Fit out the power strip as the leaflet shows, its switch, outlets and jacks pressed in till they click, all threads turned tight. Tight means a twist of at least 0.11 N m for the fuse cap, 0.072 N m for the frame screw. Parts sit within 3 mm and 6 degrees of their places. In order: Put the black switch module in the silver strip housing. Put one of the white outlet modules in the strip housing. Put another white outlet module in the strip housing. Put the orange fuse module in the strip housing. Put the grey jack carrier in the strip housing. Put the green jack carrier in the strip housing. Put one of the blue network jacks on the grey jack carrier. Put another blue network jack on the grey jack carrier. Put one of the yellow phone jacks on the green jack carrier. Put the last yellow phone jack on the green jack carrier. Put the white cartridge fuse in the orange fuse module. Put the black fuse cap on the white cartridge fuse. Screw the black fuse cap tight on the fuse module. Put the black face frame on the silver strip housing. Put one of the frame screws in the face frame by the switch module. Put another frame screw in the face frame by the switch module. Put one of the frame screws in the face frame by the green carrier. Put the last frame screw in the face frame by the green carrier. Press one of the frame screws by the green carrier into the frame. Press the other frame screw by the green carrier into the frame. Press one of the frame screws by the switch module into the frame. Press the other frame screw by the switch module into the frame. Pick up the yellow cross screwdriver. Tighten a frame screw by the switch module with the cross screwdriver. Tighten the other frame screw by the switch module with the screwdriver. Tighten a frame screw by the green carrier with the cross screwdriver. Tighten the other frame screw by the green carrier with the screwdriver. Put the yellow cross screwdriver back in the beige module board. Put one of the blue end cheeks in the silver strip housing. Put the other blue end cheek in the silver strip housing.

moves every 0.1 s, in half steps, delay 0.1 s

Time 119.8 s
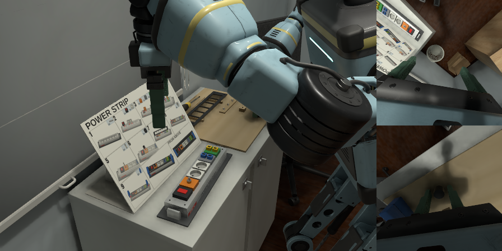C530 R571684583500600500427500432040e620575607 L486577396500600501500501400110e538555351

hold
hold
R500496500
R500474500
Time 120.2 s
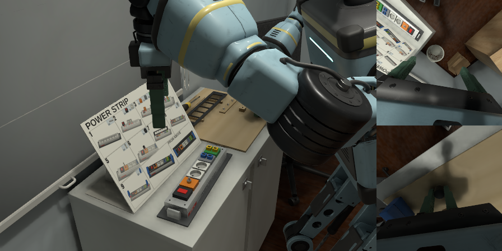C530 R571684583500600500427500432024e620575607 L486577396500600501500501400110e538555351

R500448500
R500422500
R496410494500498500500
R484428474500490500500e520492492
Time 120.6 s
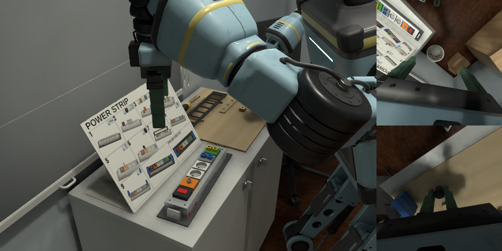C530 R571673583499600500427500432024e628571605 L486577396500600501500501400110e538555351

R467454448501478498500e480514508
R452480430501470498500
R445494420500466500500
R444500413499464502500
